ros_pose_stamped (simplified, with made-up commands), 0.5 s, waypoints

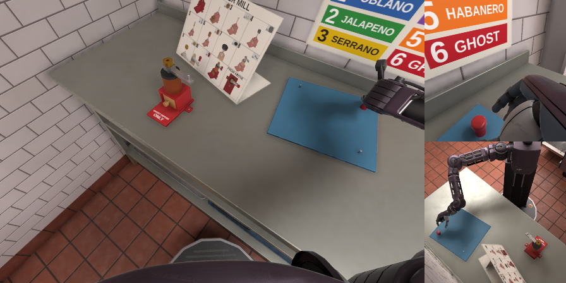R 535 -510 85, 67 -10 -73, -16 -99 0, 26, tips 12 13 105, 13 65 106, 5 37 62, -8 33 56, -18 33 50. Base. Head -2 57. Camera 121 -6 514, 54 -2 -84, -4 -100 0
pose: {position: {x: 0.5345, y: -0.5104, z: 0.0848}, orientation: {x: 0.928, y: -0.073, z: 0.364, w: 0.028}}
gripper: {position: 0.0255}
thumb: {thumb_x: 0.0124, thumb_y: 0.0130, thumb_z: 0.1046}
index: {index_x: 0.0128, index_y: 0.0654, index_z: 0.1056}
middle: {middle_x: 0.0055, middle_y: 0.0369, middle_z: 0.0620}
ring: {ring_x: -0.0080, ring_y: 0.0335, ring_z: 0.0559}
little: {little_x: -0.0176, little_y: 0.0325, little_z: 0.0499}
base: {forward: 0.0000, left: 0.0000, turn_left: 0.000}
head: {pan: -0.036, tilt: 0.995}

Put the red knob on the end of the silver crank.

pose: {position: {x: 0.5341, y: -0.5344, z: 0.0818}, orientation: {x: 0.928, y: -0.097, z: 0.359, w: 0.037}}
gripper: {position: 0.0257}
thumb: {thumb_x: 0.0126, thumb_y: 0.0132, thumb_z: 0.1046}
index: {index_x: 0.0132, index_y: 0.0657, index_z: 0.1056}
middle: {middle_x: 0.0055, middle_y: 0.0369, middle_z: 0.0621}
ring: {ring_x: -0.0080, ring_y: 0.0334, ring_z: 0.0559}
little: {little_x: -0.0174, little_y: 0.0325, little_z: 0.0499}
base: {forward: 0.0000, left: 0.0000, turn_left: 0.001}
